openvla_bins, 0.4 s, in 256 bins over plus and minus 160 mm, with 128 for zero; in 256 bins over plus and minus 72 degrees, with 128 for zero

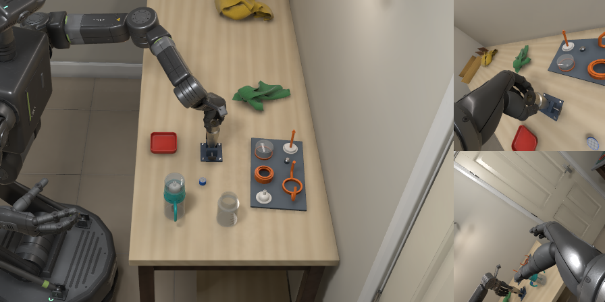R -391 108 1481, 73 -51 45, 68 58 -44, 96, tips 15 -12 123, 21 106 124, 4 106 125, -13 107 122, -28 104 102. L -42 -83 1971, -7 68 73, -59 56 -58, 28, tips 17 -25 124, 22 -69 126, 4 -68 125, -13 -62 121, -28 -64 109. Base. Camera 2356, 7 -68 -73

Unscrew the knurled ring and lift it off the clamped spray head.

128 128 128 128 128 128 255 128 128 128 128 128 128 128 128 128 128 128 128 128 128 128 129 128 129 123 178 182 91 127 138 130 128 120 129 128 123 129 128 125 128 128 125 128 128 128 128
